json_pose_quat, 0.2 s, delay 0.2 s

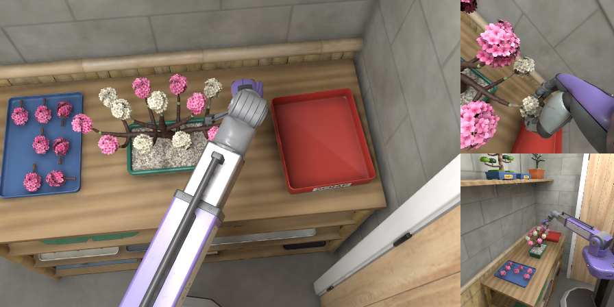R 531 -464 987, -3 -10 -99, 95 -30 0, 39, tips 16 17 122, 25 71 123, 8 71 123, -8 30 72, -16 31 62. Base. Camera 9 -212 2053, 36 -15 -92, -39 -92 0
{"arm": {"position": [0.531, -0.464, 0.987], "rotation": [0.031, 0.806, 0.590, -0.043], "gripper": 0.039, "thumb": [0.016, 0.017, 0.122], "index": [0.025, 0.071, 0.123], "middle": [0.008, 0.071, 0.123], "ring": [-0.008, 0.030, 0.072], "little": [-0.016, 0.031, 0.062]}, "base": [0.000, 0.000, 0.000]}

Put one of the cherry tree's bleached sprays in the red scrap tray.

{"arm": {"position": [0.527, -0.474, 1.009], "rotation": [0.032, 0.805, 0.591, -0.043], "gripper": 0.024, "thumb": [0.019, 0.058, 0.106], "index": [0.022, 0.050, 0.117], "middle": [0.006, 0.049, 0.114], "ring": [-0.008, 0.028, 0.067], "little": [-0.016, 0.030, 0.059]}}
